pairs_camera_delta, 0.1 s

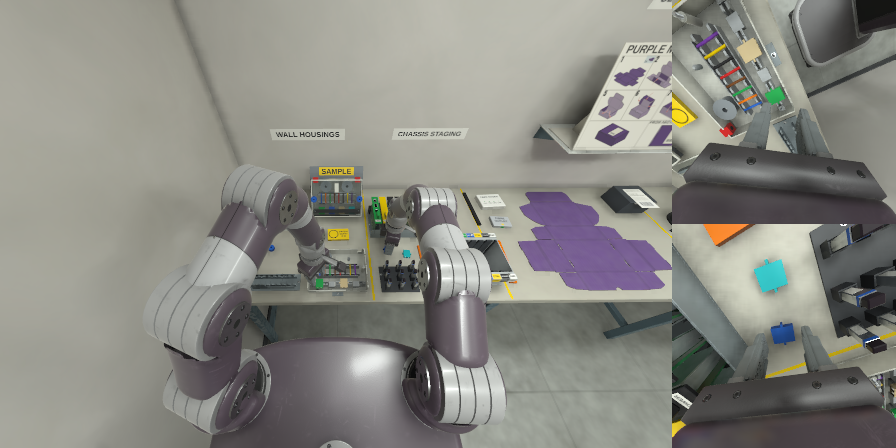R 211 88 963, 1 62 78, -24 76 -61, 48. L -65 171 793, 1 63 78, -59 63 -50, 37. Base. Head 0 52. Camera 846, 0 -62 -78

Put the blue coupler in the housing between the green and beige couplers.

R: position x=-1 y=+8 z=+15 rotation rx=+0.4 ry=+0.0 rz=+0.0 | L: position x=+0 y=+0 z=+1 | base forward=+0 left=+0 turn_left=+0.0
